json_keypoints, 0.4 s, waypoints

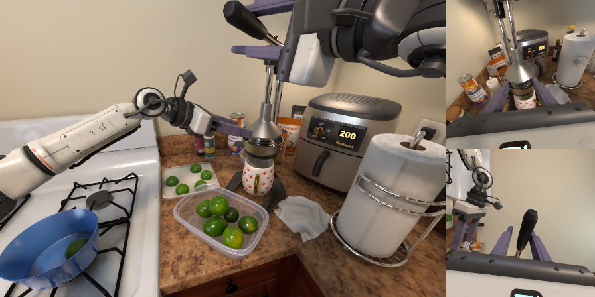R 535 -37 1405, 85 53 2, 6 -14 99, 44. L 660 -54 1173, 41 -82 -39, -89 -45 0, 64. Base. Head 0 29. Camera 160 -1 1379, 88 0 -48, 0 -100 0
{"right": {"points": [433.2, -100.4, 1402.8, 533.1, -32.6, 1373.4, 537.0, -41.4, 1437.2]}, "left": {"points": [610.3, 44.6, 1220.0, 622.3, -72.9, 1172.9, 697.3, -35.3, 1173.0]}, "base": [0.0, 0.0, 0.000], "head": [-0.005, 0.498]}

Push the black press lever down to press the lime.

{"right": {"points": [456.8, -107.9, 1466.5, 557.2, -37.3, 1447.5, 566.2, -63.6, 1505.3]}, "left": {"points": [611.0, 44.6, 1218.6, 622.9, -72.8, 1171.5, 697.9, -35.3, 1171.5]}, "base": [-0.1, -0.1, 0.000]}
